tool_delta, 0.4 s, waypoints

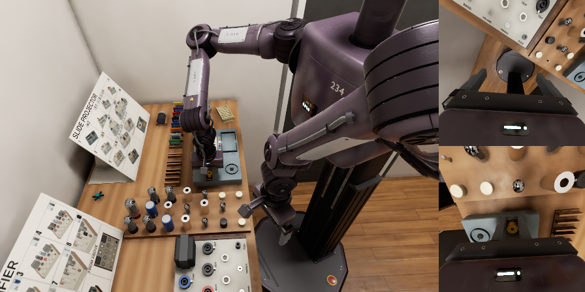R -72 803 603, 0 100 0, -100 0 -4, 24. L 108 667 342, 0 100 0, -47 0 88, 110. Base. Camera 864, -3 73 69, 100 4 0

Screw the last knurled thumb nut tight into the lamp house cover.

R485501500500500500500 L499501500 B500500500
